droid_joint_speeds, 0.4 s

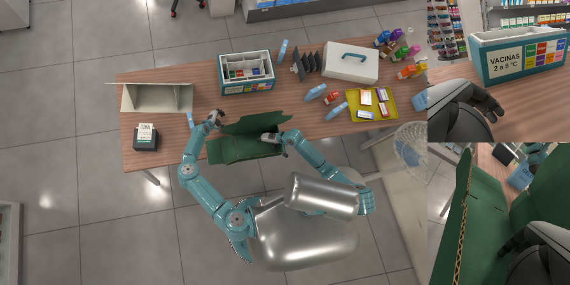R joints 28 14 -35 99 35 -72 -18, 460 -41 796, 1 1 -100, 56 83 1, 48, tips 15 2 124, 15 87 125, 6 44 74. L joints 74 35 -95 60 123 -19 1, 631 163 824, -5 -59 -80, -99 11 -1, 49, tips 15 -15 124, 21 -79 125, 4 -79 125. Torso joints 302. Base. Camera 71 331 2278, 29 -6 -96, -19 -98 0

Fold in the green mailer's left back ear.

[0.00, -0.01, -0.01, -0.06, 0.00, 0.05, -0.03, 0.51, 0.000, 0.003, 0.002, 0.000, 0.005, 0.002, 0.000, 0.000, 0.000, -0.07, 0.01, 0.10, -0.02, 0.05, -0.03, -0.09, 0.49, 0.000, 0.000, 0.000, 0.000, 0.000, 0.000, 0.000, 0.000, 0.000, -0.001, 0.000, 0.000, 0.000]
